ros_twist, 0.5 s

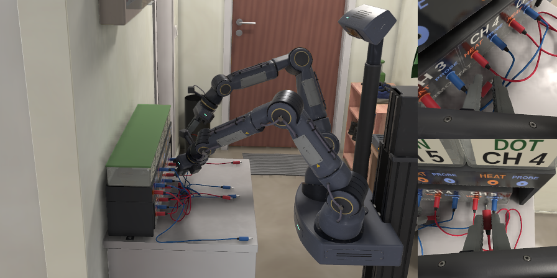R 581 -218 154, 57 7 -82, 13 -99 0, 11. L 599 -53 58, 43 -51 -74, -77 -64 0, 14. Base. Camera 471 1699 858, 1 -93 -36, -100 -2 1

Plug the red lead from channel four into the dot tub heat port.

right_twist: {linear: {x: 0.042, y: -0.003, z: -0.020}, angular: {x: 0.00, y: 0.01, z: -0.21}}
right_gripper: {position: 0.000}
left_twist: {linear: {x: 0.000, y: 0.000, z: 0.000}, angular: {x: 0.00, y: 0.00, z: 0.00}}
left_gripper: {position: 0.014}
cmd_vel: {linear: {x: 0.000, y: 0.000}, angular: {z: 0.000}}
